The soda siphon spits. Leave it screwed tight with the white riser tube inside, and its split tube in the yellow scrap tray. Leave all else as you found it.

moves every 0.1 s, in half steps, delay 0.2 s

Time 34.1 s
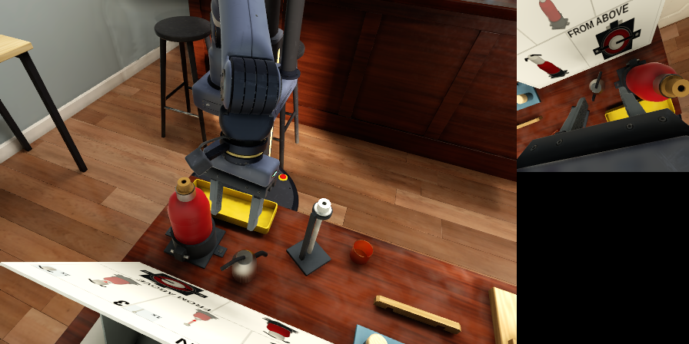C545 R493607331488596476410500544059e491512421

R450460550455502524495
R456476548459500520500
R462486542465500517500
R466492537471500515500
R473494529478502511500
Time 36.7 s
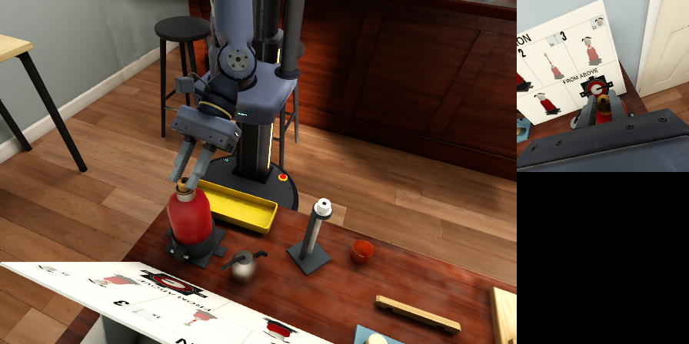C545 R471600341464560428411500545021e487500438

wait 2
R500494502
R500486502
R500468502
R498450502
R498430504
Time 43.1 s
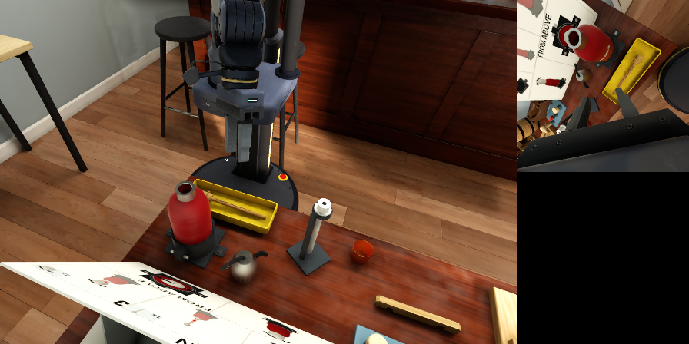C545 R496599361495591459448533579048e487494452

R598482454466440551500
R600490456466440547500
R594498462470446539500
R579504469475454531500
R551504478481470521500
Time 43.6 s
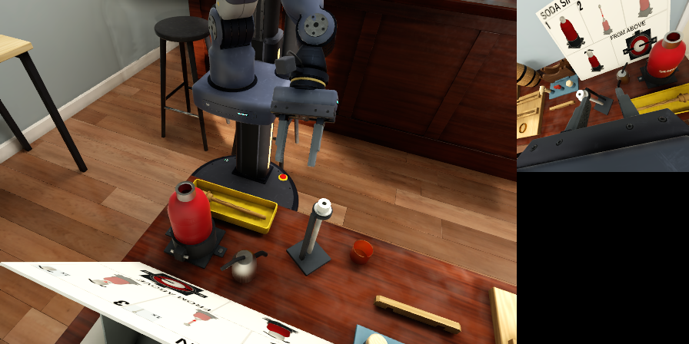C545 R523594349488568428405512528048e499497449

R529502487488480511500
R512500495494490506500
R502500500
R500500500
hold
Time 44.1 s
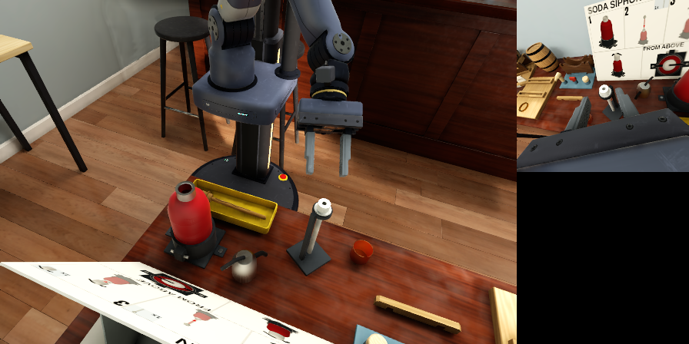C545 R534595345495558418400500506048e506500444

hold
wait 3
R496498502
hold
hold
hold
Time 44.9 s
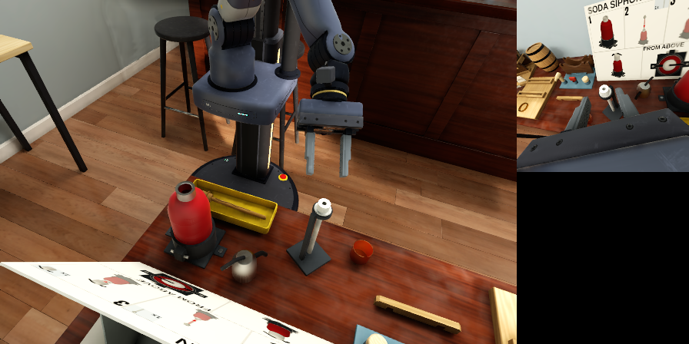C545 R534595345495558418400500506048e506500444

R498502498
R498506492500500500496
R497510486
R497514480500500500492
R495520474
R495524470498500500497
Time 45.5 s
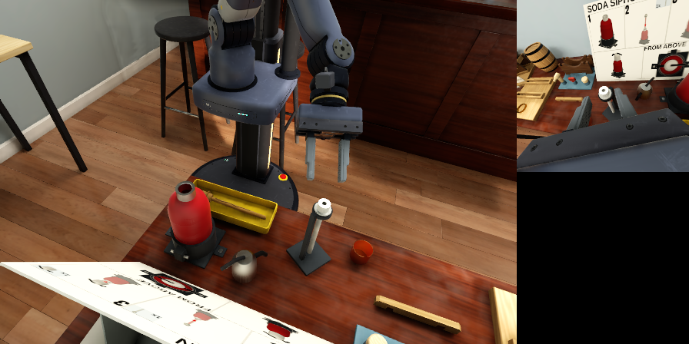C545 R534597342495558418400500506040e506501442

R495522472
R497516476
R497512484
R496506492
R498502498
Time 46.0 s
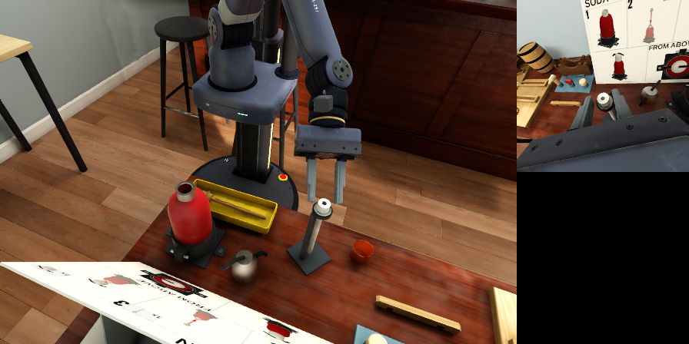C545 R533603335495557418400500506036e508506435

hold
hold
R498498502500500500464
hold
hold
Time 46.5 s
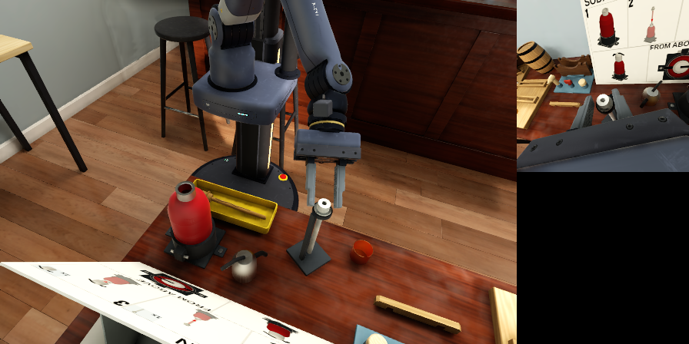C545 R533604334495557418400500506036e509507433

hold
hold
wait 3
R498492502
R498484502
R498466502
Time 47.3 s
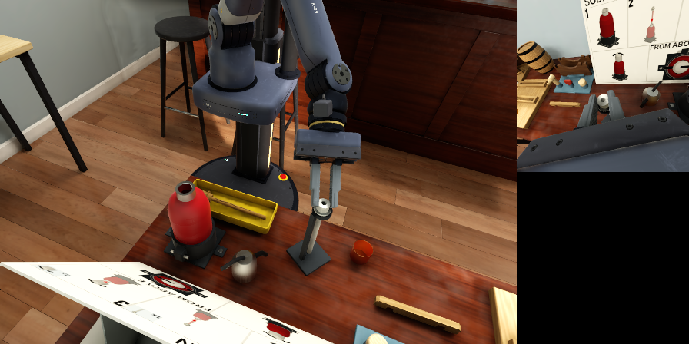C545 R533604334495557418400500506020e509507433

R498448502
R498428504
R498410504
R498400504
R498396502
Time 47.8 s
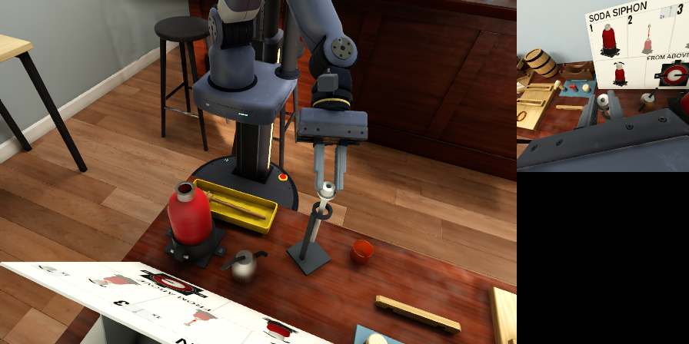C545 R533590334495557418400500506020e506503439

R496394502502500500500
R490396504
R470416507500504500500
R448436508500510500500
R418462509500516500500
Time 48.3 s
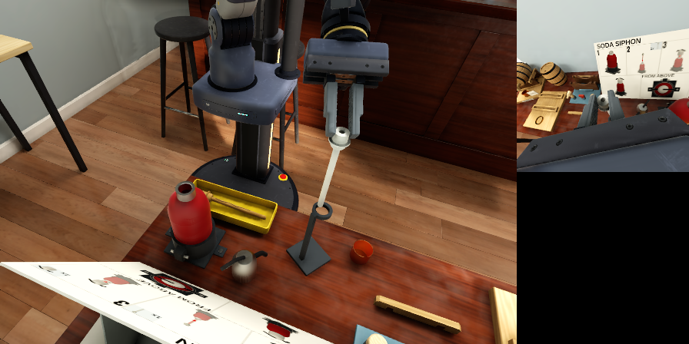C545 R531563334495558418400500506020e499496451

R391480511500520500500
R377494515500522500500
R367502516500524500500
R365506516500526500500
R371504517500526500500
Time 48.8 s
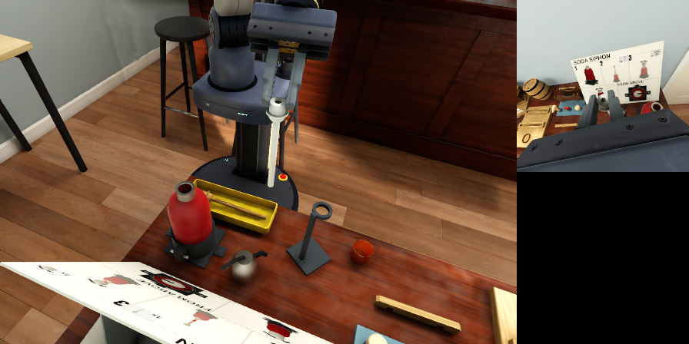C545 R505556337482558421403500523020e491492459

R385502515500524500500
R401502514500522502500
R430502509500516502500
R458500506500510500500
R480500503
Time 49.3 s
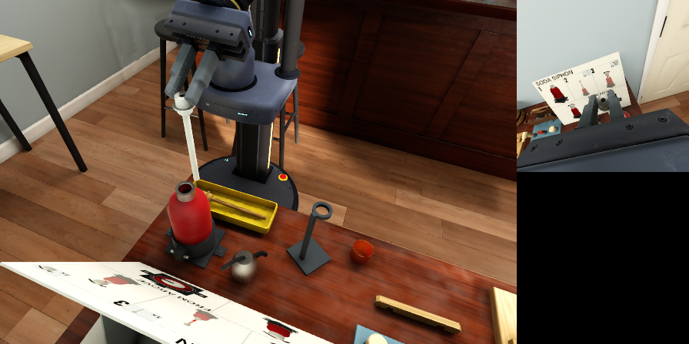C545 R474557341465558426410500543020e486491463

hold
hold
R500498502
hold
hold
hold
R500500502
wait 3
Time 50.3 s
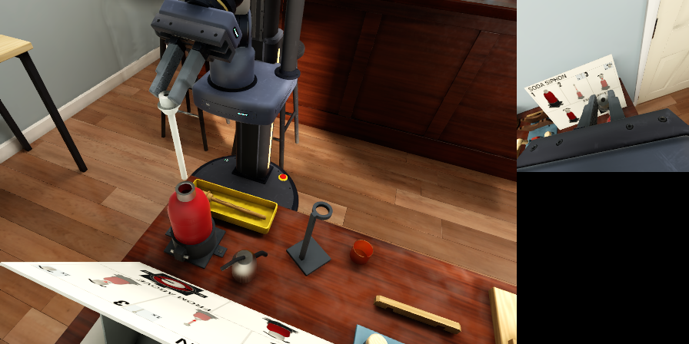C545 R471557341463558427411500545020e485491463

R498504502
R498510502
R500524502
R500538500498500500500
R498556500
R498572500
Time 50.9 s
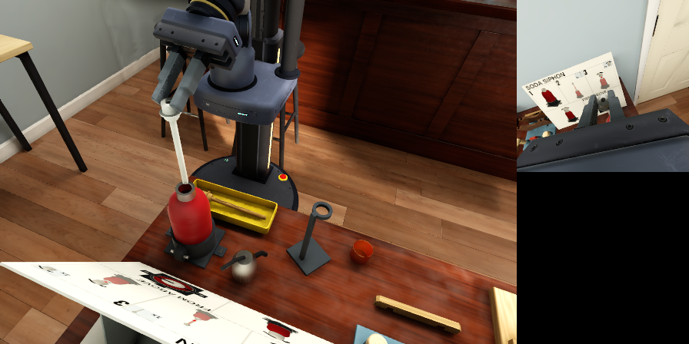C545 R471561341463558427411500545020e485491462

R498584500
R500590500
R500588502
R500582502
R500570500
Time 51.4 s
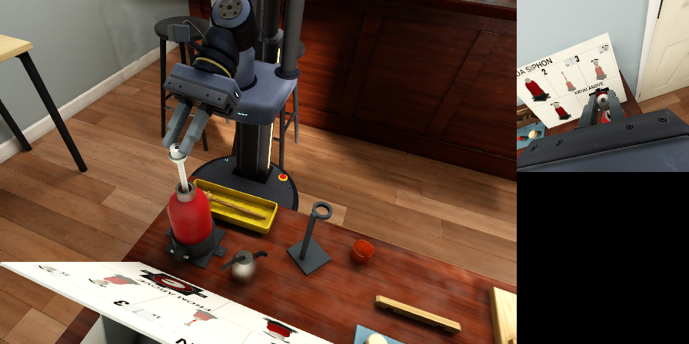C545 R471580341463557427411500545020e486494451

R500556500
R498538502
R498524502
R498514502
R500510502
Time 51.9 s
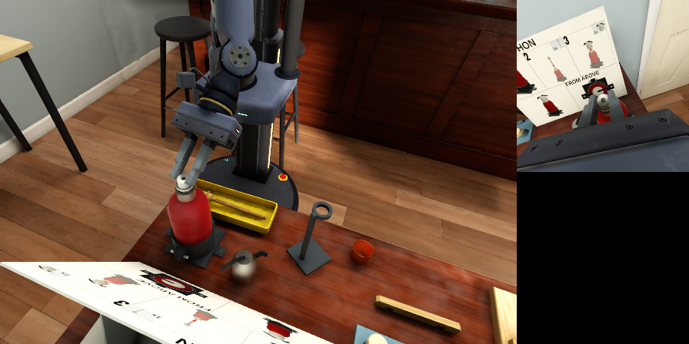C545 R471598341463558427411500545020e487499440

hold
hold
R498500502500500500513
hold
hold
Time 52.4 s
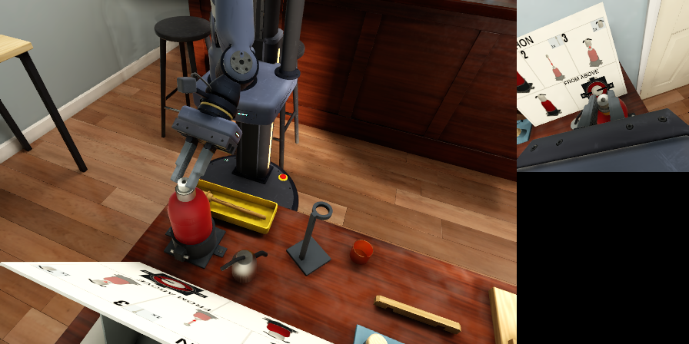C545 R471600341463557427411500545021e487500438

hold
R500496504
R504490508
R507484514500500500504
R515478515506500498500
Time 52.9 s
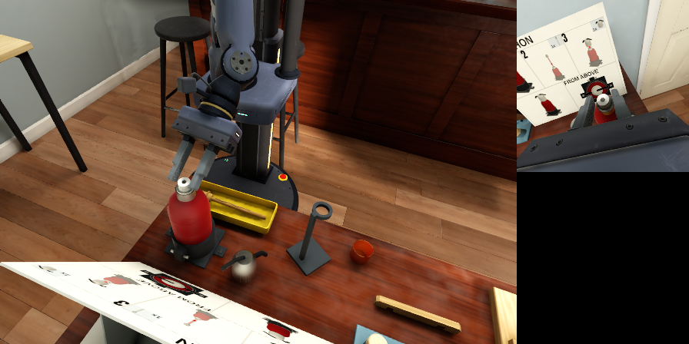C545 R471600341463557427411500545033e487500438

R526474509512500495509
R536482494518500491500
R543492480523500487500
R545504470529500485512
R550514458535500483500
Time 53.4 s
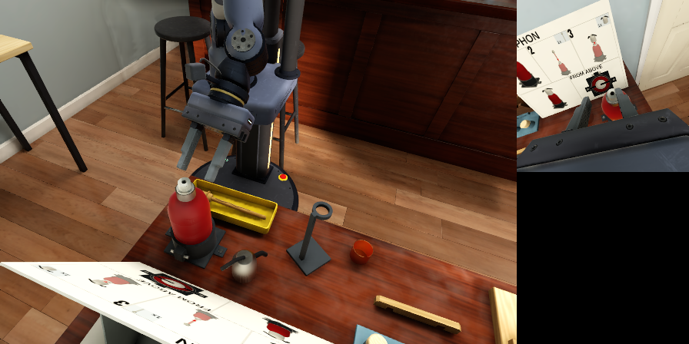C545 R478595342466566433411500545046e489498443

R554526452539498482512
R554544454541498478500
R548562462543498476506
R537580474545498476500
R529592483545498476504
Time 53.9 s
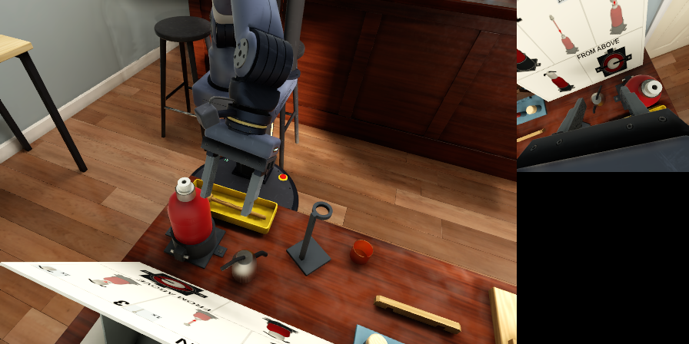C545 R492602330479589460411499545071e492506429

R520588491539498478500
R514574495533498481500
R510550498523500487500
R504530500514500493500
R502512502
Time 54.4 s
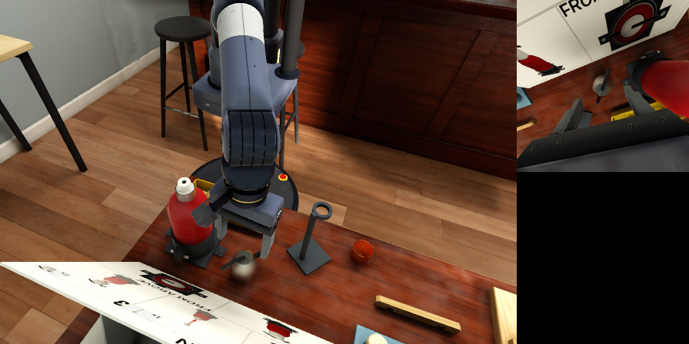C545 R498624326498600495410500544077e492528407

R500504502
hold
hold
R500506502
R500516502500500500494
R500530502
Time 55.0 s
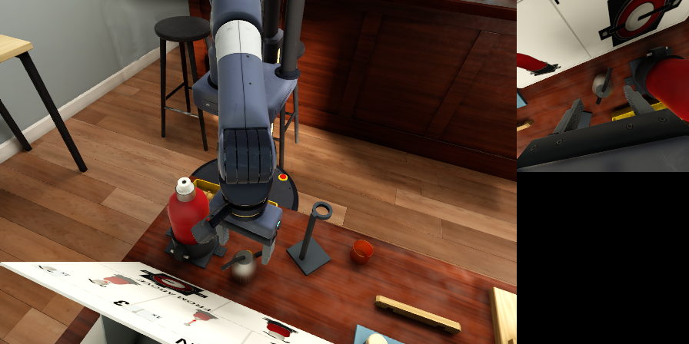C545 R499627326500600500410500544077e491534404

R498540502500500500492
R498552502
R500554502500500500497
R500546502
R500536502
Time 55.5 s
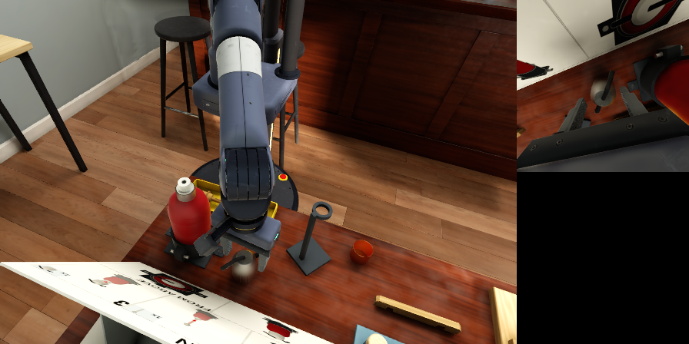C545 R499635326500600500410500544064e492539401

R500524504
R500510502
R498502502
R498500502
R498498502500500498460
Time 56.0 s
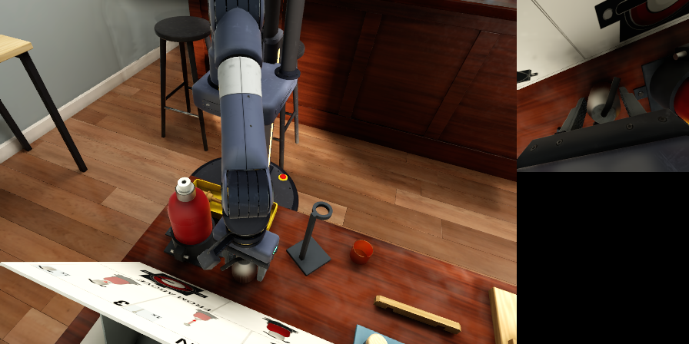C545 R499646326500600500410500544061e492543399

R500498502500500498460
R500498502500500500460
R500498502500500500460
R500498502500500500490
R498498504498500500490
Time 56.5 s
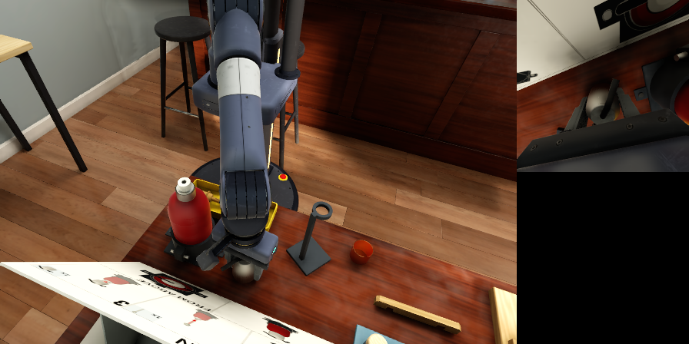C545 R499646326500600500410500544049e492544399

R500498504498500500490
hold
R500498502
hold
hold
hold
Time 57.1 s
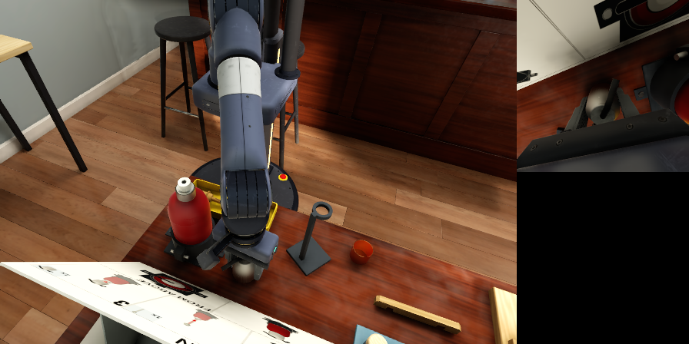C545 R499646326500600500410500544049e492543399

hold
R498486502
R498472502
R498448502
R500426502
R498408504500502500500
R496396506500506500500
R490390508500516500500
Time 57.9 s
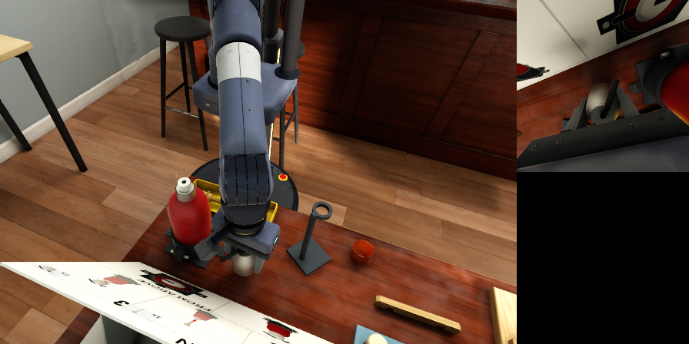C545 R499636326500600500410500544049e491538401

R484394511502524500500
R477396517502534500500
R471398521500542500500
R461410524500548500500
R451428530500552498500
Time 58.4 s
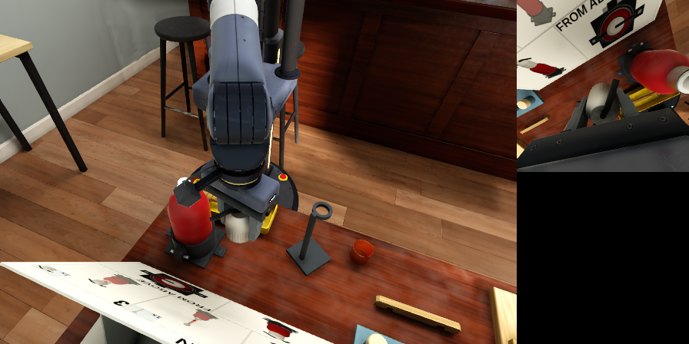C545 R496609328500600500420500560049e489525409

R438448539500556498500
R428468547500554500500
R428490545502550500500
R436508537502542500500
R455520526500528500500
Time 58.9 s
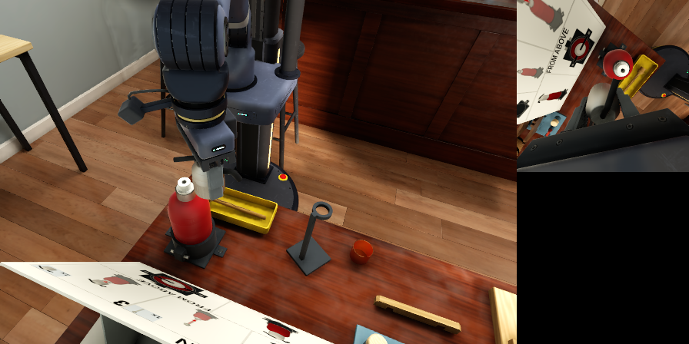C545 R482592336500600499457501590049e483513420

R473526517500516500500
R488530509
R496532504
R500526502
R500520502
